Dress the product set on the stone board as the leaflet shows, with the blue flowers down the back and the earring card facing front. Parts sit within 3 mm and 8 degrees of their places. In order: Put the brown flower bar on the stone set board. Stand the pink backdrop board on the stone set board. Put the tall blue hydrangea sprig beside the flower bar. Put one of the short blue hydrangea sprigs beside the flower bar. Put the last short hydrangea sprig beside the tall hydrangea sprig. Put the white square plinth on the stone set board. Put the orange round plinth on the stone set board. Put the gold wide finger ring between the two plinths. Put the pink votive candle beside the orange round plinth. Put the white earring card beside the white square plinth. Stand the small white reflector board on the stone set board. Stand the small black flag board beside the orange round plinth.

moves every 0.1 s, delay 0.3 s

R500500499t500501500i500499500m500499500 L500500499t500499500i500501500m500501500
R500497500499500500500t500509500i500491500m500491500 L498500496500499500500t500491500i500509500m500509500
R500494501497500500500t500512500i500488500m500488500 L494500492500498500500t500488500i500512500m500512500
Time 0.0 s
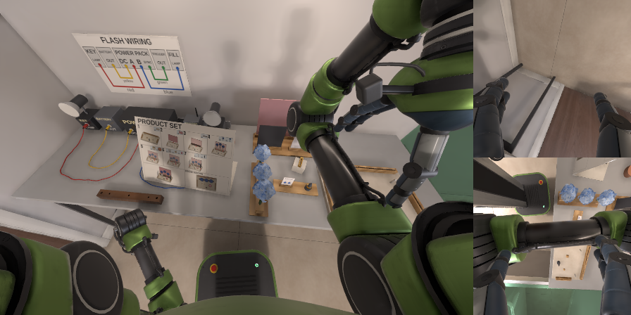C554 R555552288500600500494500600126t500425646i512574647m488574647e553575339 L390696287464588532499534406126t500575645i512426647m488426647e461654217

R500487503493500500500t500511500i500489500m500489500 L488500486500498499500t500489500i500511500m500511500
R500481504488500500500t500510499i500490499m500490499 L483500481500499497500t500489500i500511500m500511500
R500475505483500499500t500511500i500489500m500489500 L482500479500503496500t500489500i500511500m500511500
R500471505479500499500t500511500i500489500m500489500 L483501479499508494500t500489500i500511500m500511500
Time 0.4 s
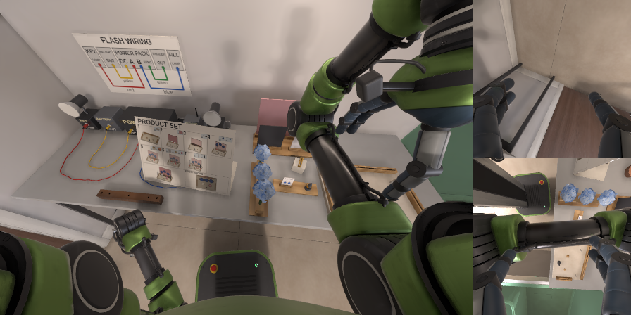C554 R555550289500600497494503600108t500436646i512562647m488562647e553575339 L389696285463588531501533406109t500564646i512438647m488438647e462654217

R500469504477500499500t500512500i500488500m500488500 L488501484498514494500t500489500i500511500m500511500
R500468501476500499500t500511500i500489500m500489500 L493501491498519494500t500489500i500511500m500511500
R500469499475500499500t500511500i500489500m500489500 L499501497498522494500t500489500i500511500m500511500
R501469497475500499500t500511500i500488500m500488500 L503501501498524494500t500489500i500511500m500511500
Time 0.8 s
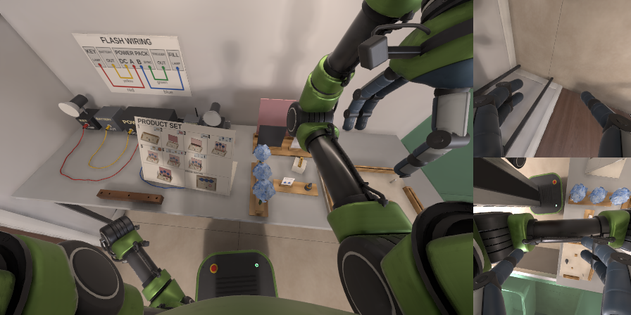C554 R555541290501597474494526596079t500452646i512547647m488547647e553575339 L384696278472590533494533406080t500549646i512452647m488452647e465654222

R501469496475500498500t500503500i500499500m500499500 L505501502497524494500t500489500i500512500m500512500
R501469495475500498500t500509499i500493499m500493499 L507501503497525495500t500488500i500512500m500512500
R501469494475500498500t500504500i500496500m500496500 L507501503497525495500t500488500i500512500m500512500
R500468494474500499500t500505500i500495500m500495500 L507500503497525496500t500488500i500512500m500512500
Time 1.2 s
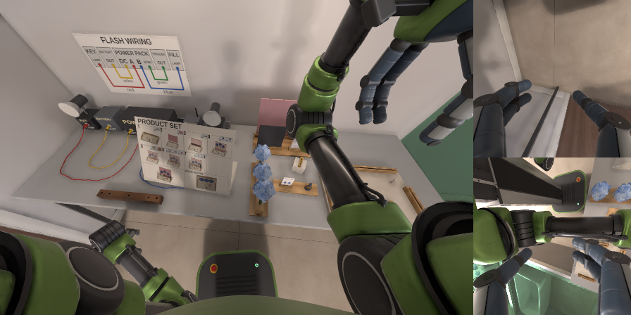C554 R555532289502588452495548588059t500462646i512537647m488537647e553577339 L384697279485592536476532408056t500537646i512464647m488464647e465655224

R500467495474499499500t500508498i500494499m500494499 L507500502497525496500t500491497i500507498m500507498
R500467497474499499500t500517496i500487498m500487498 L507500502497525496500t500496500i500504500m500504500
R501466498475499498500t500499500i500499500m500499500 L507500501497525496500t500493498i500506499m500506499
R501466499474500498500i500503501m500503501 L506500500497525496500t500485495i500512497m500512497
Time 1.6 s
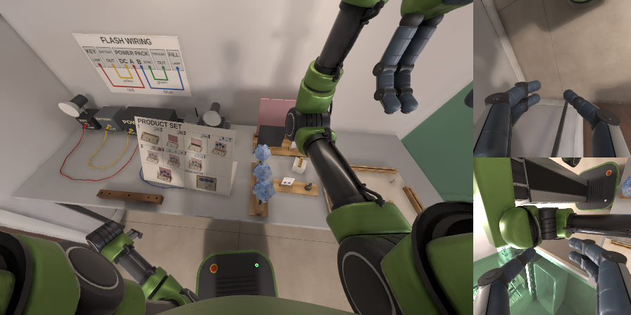C554 R555522288503572430496570572048t500468645i512532646m488532646e552580338 L387697280499594535454530417029t500523645i512477647m488477647e464655225

R501465501474500498500 L506499499496525497500t500497499i500502499m500502499
R500465502474500498500 L505499499496525498500t500505502i500497501m500497501
R500464505475499498500 L505499498496525498500
R500464507475499498500 L504499498496525498500
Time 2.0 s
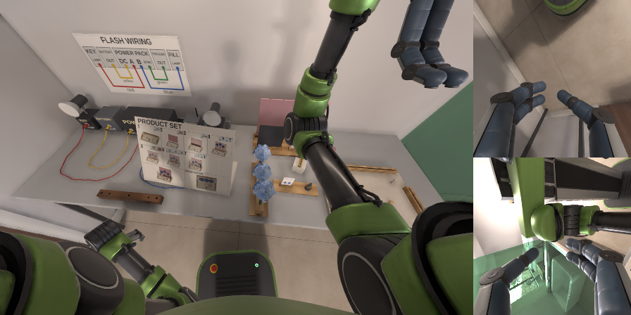C554 R555511287505550414497587550045t500468645i512531647m488531647e552584337 L389697280512595530434530431010t500513642i512485645m488485645e463656226

R500464509474499498500 L503499497496525498500
R499465512474500498500 L502499496495525498500
R499465515474500498500 L501498495495525499500
R499465517474500498500 L500498494495525499500
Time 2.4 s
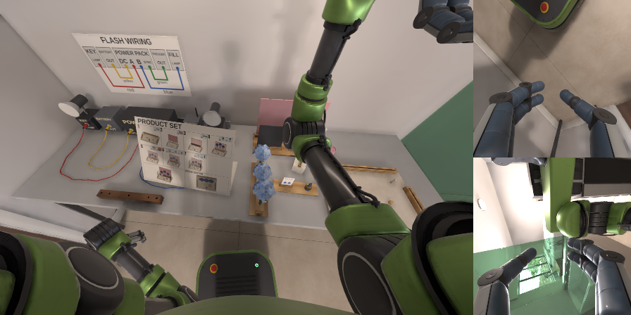C554 R555499289506525403498597525047t500467645i512531647m488531647e552587337 L391697279521596521419529450024t500521645i512480646m488480646e462656227

R499467518476500498500 L500498494495524499500
R499471518478500499500 L499498494495521500500
R499476515482500499500 L499499494496517500500
R500482512486500499500 L499499495497513500500
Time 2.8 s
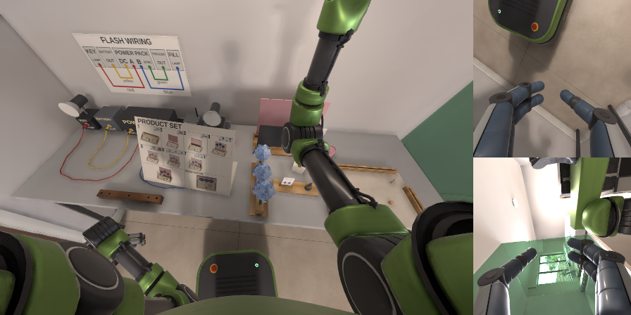C554 R555488294506498400500600498047t500467645i512531647m488531647e552591335 L391697278526596509408528471024t500521645i512480646m488480646e460656228

R500489507491500499500 L499499496498509500500
R500494504
hold
R500499499499500500500
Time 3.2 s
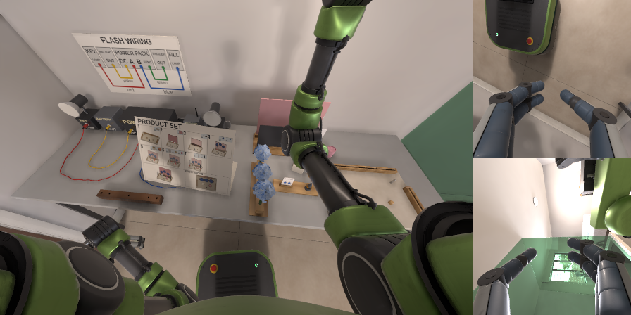C554 R554481299506481402501598481047t500467645i512531647m488531647e552593335 L391697276527596501405527486024t500521645i512480646m488480646e460656228

hold
hold
hold
hold
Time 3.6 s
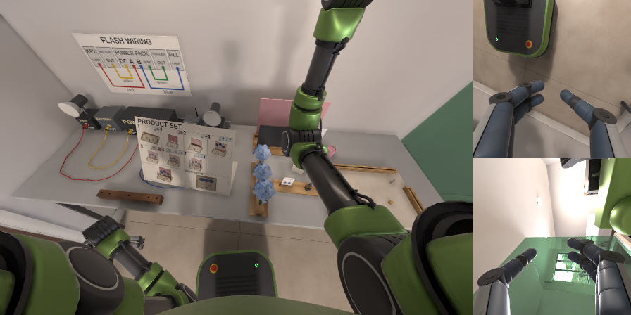C554 R554480299506479402501598479047t500467645i512531647m488531647e552594335 L391697276527596500404527488024t500521645i512480646m488480646e460656228

R501499498
R501499497
hold
L501499499
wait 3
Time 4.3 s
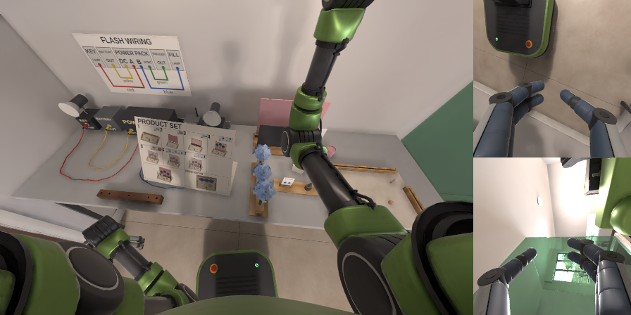C554 R554480299506479402501598479047t500467645i512531647m488531647e552594335 L391696276527596500404527487024t500521645i512480646m488480646e460656228

hold
R501497498 L500498499
R501494498e500495500 L500494499e499495501
R501490498e500490500 L500490499e499490501
R500485499e499486499 L500485499e499484501
R500481499e499482499 L500481499e499480500
R500476499e499477500 L500476499e499476500
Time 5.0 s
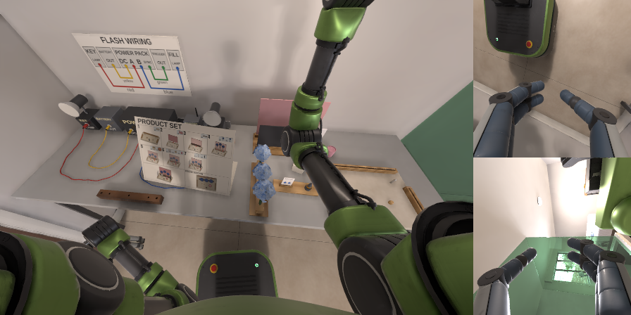C554 R554480299506479402501598479047t500467645i512531647m488531647e552593335 L391696276527596500405527487024t500521645i512480646m488480646e460656228

R500472498e499473500 L500472499e499474501
R500467498e500468501 L500467500e498473501
R501466498e500467501 L500466500e498472501
R501467498e500468501 L500466500e498471501
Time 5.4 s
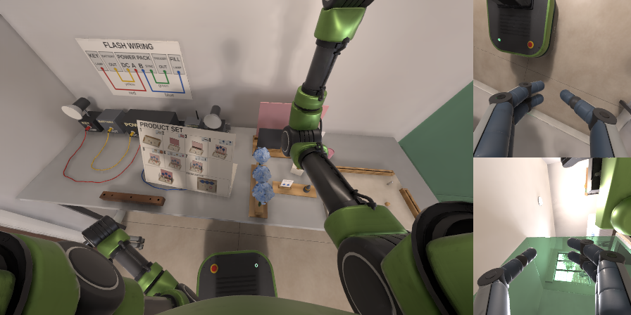C554 R554480299506479402501598479047t500467645i512531647m488531647e552592335 L391696276527596500405527487024t500521645i512480646m488480646e460655228

R501468498e500469500 L500468499e499471501
R500469498e499470500 L500469499e499471501
R500470498e499471500 L500470499e499471501
R500472499e499472499 L500472499e500471500
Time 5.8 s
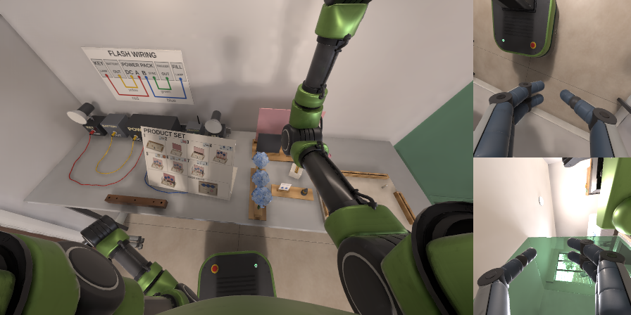C554 R554479299506479402501598479047t500467645i512531647m488531647e552591335 L391695276527596500404527487024t500521645i512480646m488480646e460655228

R500471499e500472500 L500471499e500471500
R501471499e500471500 L500471499e499471500
R501471498e500471500 L501471499e499471500
R501472498e500472500 L501471499e499471500
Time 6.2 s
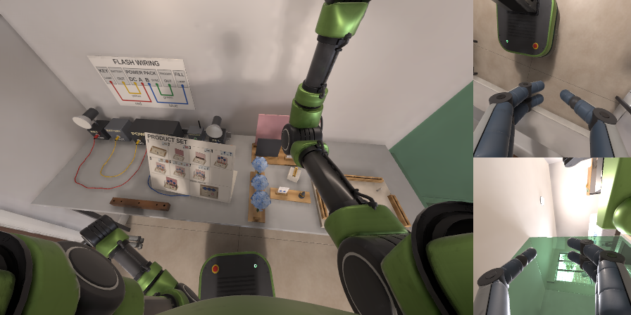C554 R554478299506479402501598479047t500467645i512531647m488531647e552591335 L391695276527596500404527487024t500521645i512480646m488480646e460655228

R500470498e499471500 L501470499e499471500
R500470498e499471500 L500470499e499471500
R500471498e499471500 L500471499e499471501
R500472498e500473500 L500472499e499471501
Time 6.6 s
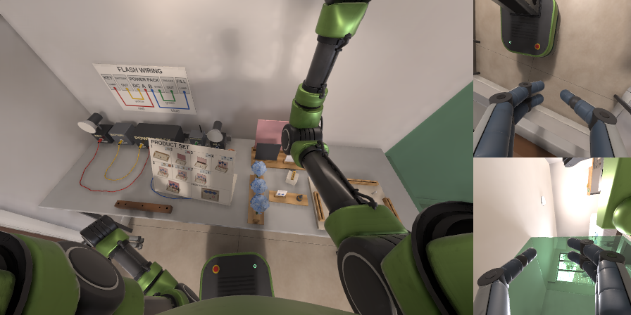C554 R554478299506479402501598479047t500467645i512531647m488531647e552591335 L391695276527596500404527487024t500521645i512480646m488480646e460655228

R501472498e500473499 L500472499e499471500
R501470498e500471500 L500470499e499471501
R501470499e500471500 L500470499e499471500
R500471499e499471500 L500471499e499471500
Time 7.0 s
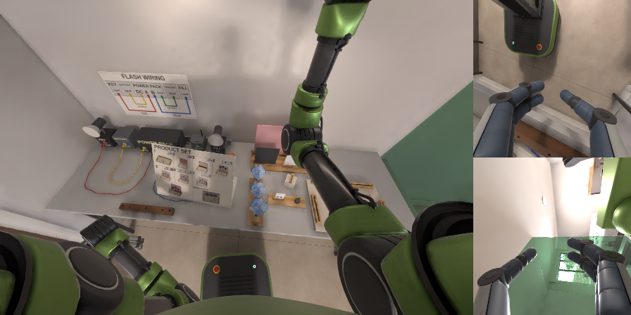C554 R554478299506479402501598479047t500467645i512531647m488531647e552591335 L391695276527596500404527487024t500521645i512480646m488480646e460655228

R500470499e499471500 L500470499e499471501
R500470498e499471500 L500471499e499471500
R500471498e500472500 L500471499e499471500
R501471498e500472500 L500471499e499471500
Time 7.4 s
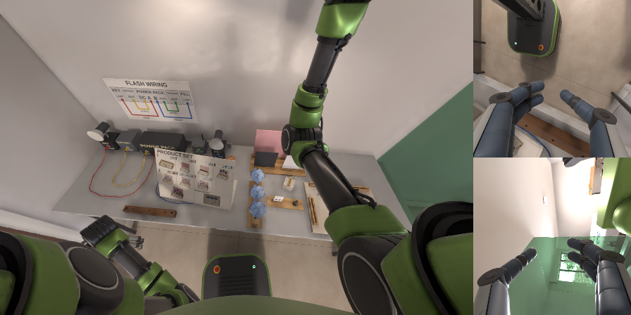C554 R554478299506479402501598479047t500467645i512531647m488531647e552591335 L391695276527596500404527487024t500521645i512480646m488480646e460655228

R501472498e500473499 L501471499e499471500
R501471498e500472500 L501471499e499471500
R501471498e499472500 L501471500e499471500
R500470498e499471500 L500471499e499471500
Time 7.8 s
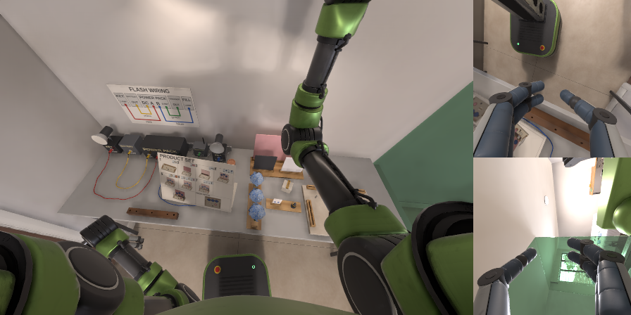C554 R554478299506479402501598479047t500467645i512531647m488531647e552591335 L391695276527596500404527487024t500521645i512480646m488480646e460655228

R500469498e499470500 L500470499e499471501
R500471498e499471500 L500470499e499471501
R500471498e500472500 L500470499e499471501
R501471498e500471500 L500470499e499471501
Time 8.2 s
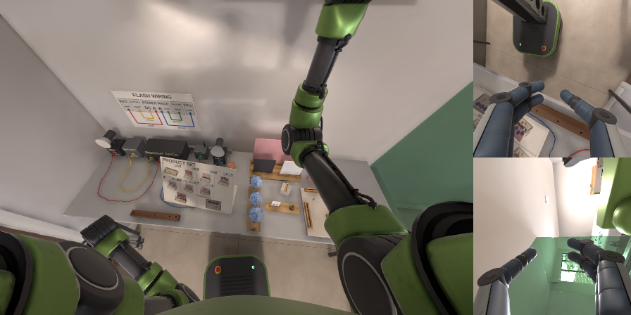C554 R554478299506479402501598479047t500467645i512531647m488531647e552591335 L391695276527596500404527487024t500521645i512480646m488480646e460655228

R501470498e500471500 L500470499e499471501
R501471498e500472500 L500471499e499471500
R500471498e499472500 L500472499e499471500
R500473498e499474499 L500473499e500471500
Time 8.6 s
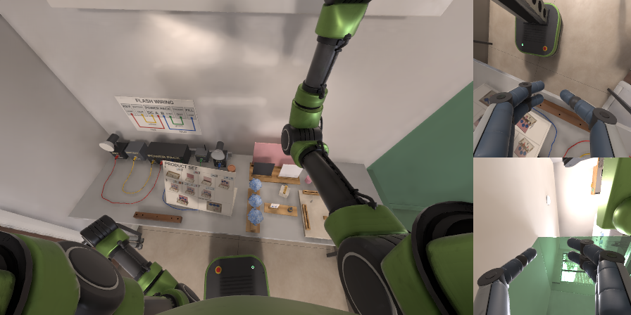C554 R554478299506479402501598479047t500467645i512531647m488531647e552591335 L391695276527596500404527487024t500521645i512480646m488480646e460655228

R500475498e499476498 L501476499e500471500
R501480498e500480498 L501479499e500474499
R501484499e500485498 L501484499e500480500
R501489499 L500489499e500487500
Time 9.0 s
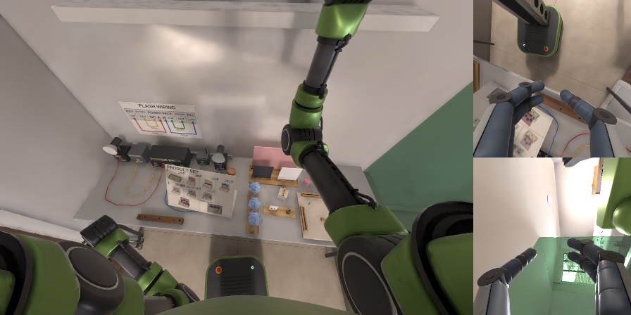C554 R554479299506479402501598479047t500467645i512531647m488531647e552591335 L391695276527596500404527487024t500521645i512480646m488480646e460655228

L500493499
hold
hold
hold
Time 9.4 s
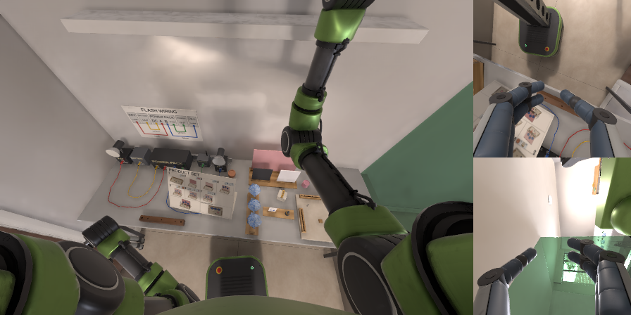C554 R554480299506479402501598479047t500467645i512531647m488531647e552594335 L391697276527596500404527487024t500521645i512480646m488480646e460656228

hold
B501503501
B504510504
B508520508
B512531512
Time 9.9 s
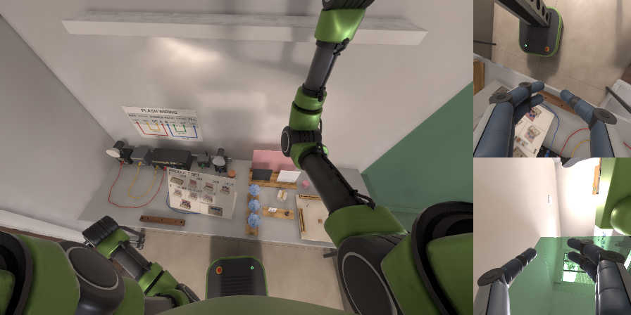C554 R554480299506479402501598479047t500467645i512531647m488531647e551594335 L391696276527596500404527487024t500521645i512480646m488480646e460656228

B516541516
B519550520
B522556522
B523561524
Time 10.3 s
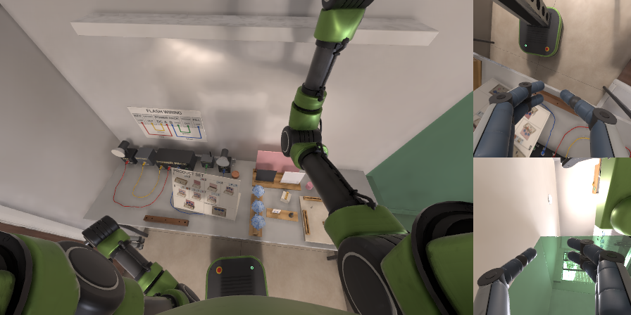C554 R554480299506479402501598479047t500467645i512531647m488531647e545594337 L389696276526596500404526487024t500521645i512480646m488480646e454656229

B525564526
B525566526
B525566526
B524564525
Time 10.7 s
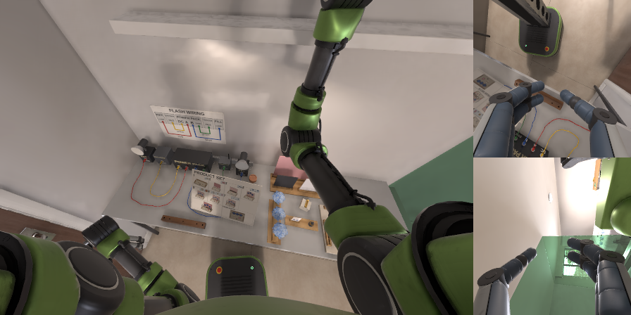C554 R554480299506479402501598479047t500467645i512531647m488531647e548594336 L391696275527596499404527487024t500521645i512480646m488480646e457656228

B523560524
B521554522
B518547519
B515539516
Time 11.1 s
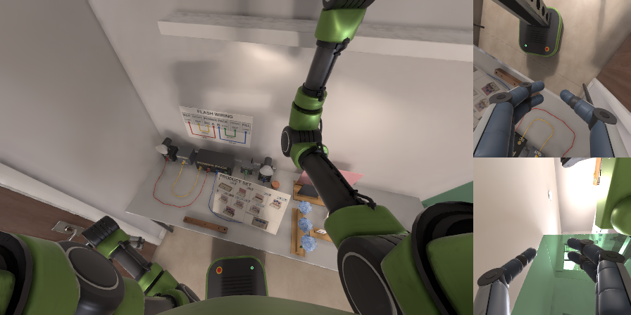C554 R554480299506479402501598479047t500467645i512531647m488531647e548594336 L391696275527596500405527487024t500521645i512480646m488480646e458656228

B511530512
B508519508
B504508503
hold
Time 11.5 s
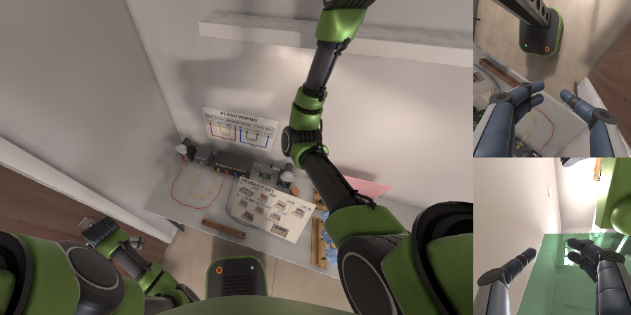C554 R555480298506479402502598479047t500467645i512531647m488531647e553593334 L392697275527596500405527487024t500521645i512480646m488480646e461656227

hold
hold
hold
hold
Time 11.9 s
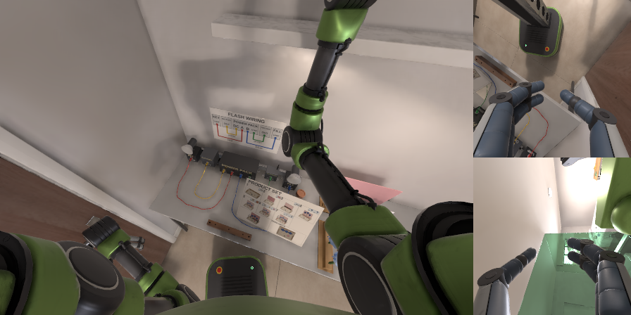C554 R555480299506479402501598479047t500467645i512531647m488531647e553594334 L392696275527596500405527487024t500521645i512480646m488480646e461656227

R494504503498499500500
R496510506495498499500
R496520513491496499500
R496529519487495499500
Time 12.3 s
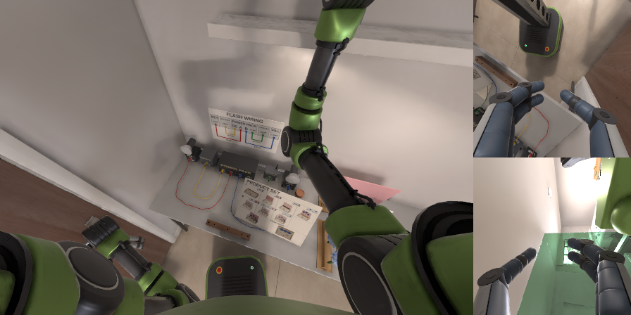C554 R554480299506479402501598479047t500467645i512531647m488531647e552594335 L391696276527596500404527487024t500521645i512480646m488480646e460656228

R492538525482493498500
R489544529479492497500
R485548530477492497500
R484548529476492496500
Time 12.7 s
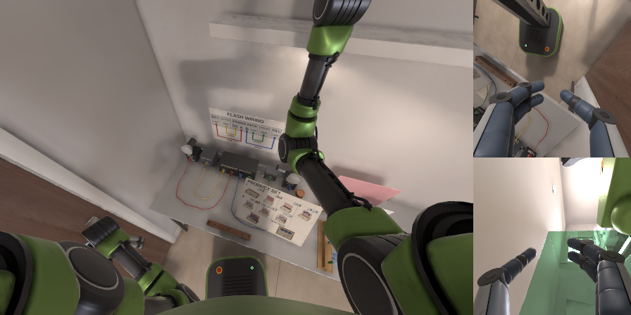C554 R553486304510470405503595470047t500467645i512531647m488531647e549606329 L391696276527596500404527487024t500521645i512480646m488480646e460656228

R484547527475492496500
R484545525475492496500
R484544523475492495500
R484543522475492495500
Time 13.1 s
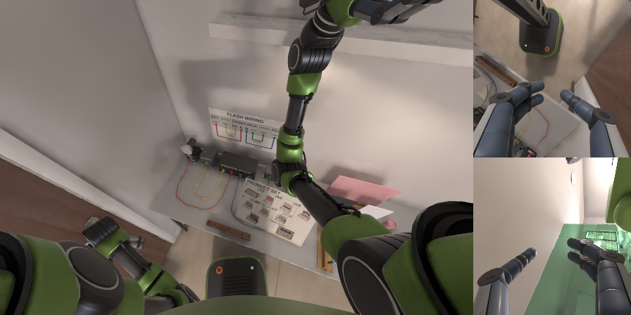C554 R549500314516447417510585448047t500467645i512531647m488531647e546626315 L391696276527596500404527487024t500521645i512480646m488480646e460656228

R484542521475492494500
R483540520476493495500
R483540519476493494500
R483539519476493494500
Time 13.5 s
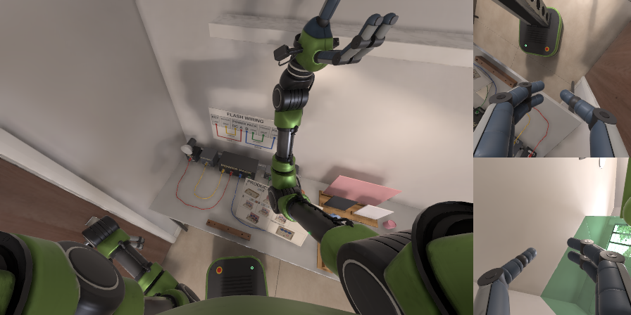C554 R544513322519426436519567428047t500467645i512531647m488531647e545641298 L391696276527596500404527487024t500521645i512480646m488480646e460656228

R483539519475493494500
R483539519475493494500
R483540519475493494500
R483541518475493494500
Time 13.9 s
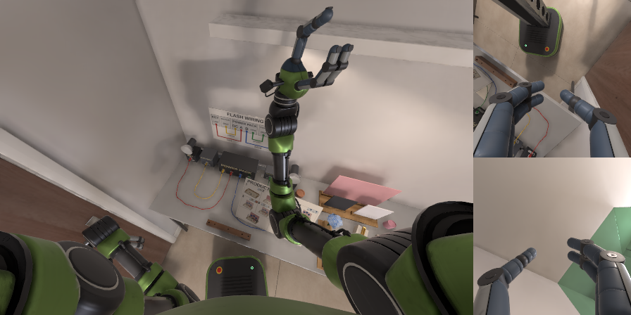C554 R538525330518410460529544415047t500467645i512531647m488531647e546651282 L391696276527596500404527487024t500521645i512480646m488480646e460656228

R483541518475492494500
R483542518475492494500
R483542517475492494500
R483544517475493494500
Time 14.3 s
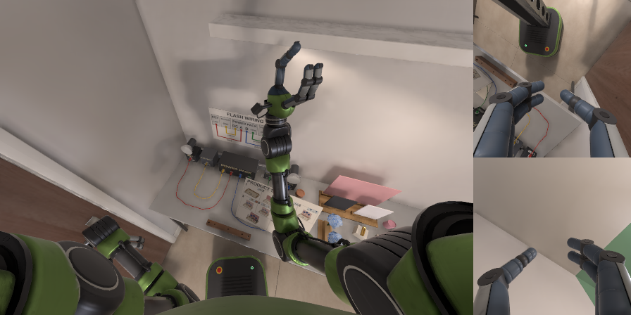C554 R533538337515402487537518409047t500467645i512531647m488531647e549656267 L391696276527596500404527487024t500521645i512480646m488480646e460656228

R483545516475493494500
R483546516475493495500
R483548516475493495500
R483549515475493495500
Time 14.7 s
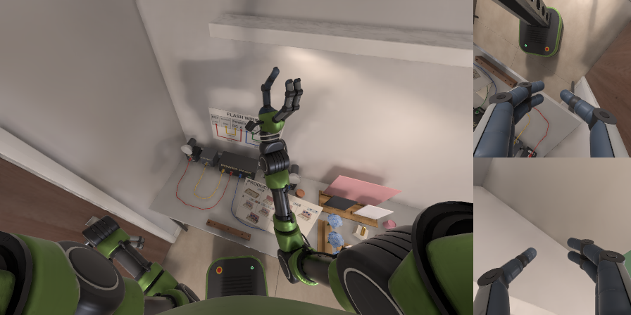C554 R527551343509401514545491411047t500467645i512531647m488531647e552658254 L391696276527596500404527487024t500521645i512480646m488480646e460656228

R484551514475493495500
R484552512474493495500
R484553511474494496500
R484555510474494496500
